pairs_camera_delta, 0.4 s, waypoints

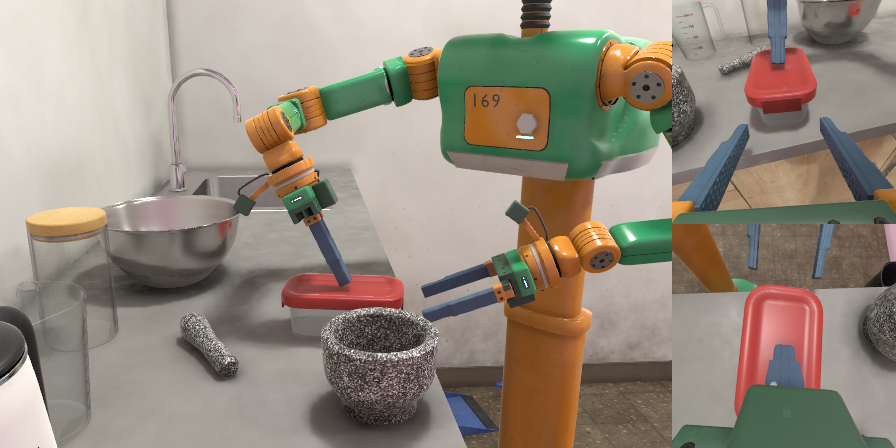R 9 74 853, 44 89 10, -13 18 -98, 0. L 134 109 848, -92 34 21, 12 -26 96, 80. Camera 378, -1 -97 -26

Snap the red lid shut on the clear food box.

R: position x=+1 y=+8 z=+3 rotation rx=+0.0 ry=-0.6 rz=+0.3 grip=+4 | L: position x=+0 y=+0 z=+0
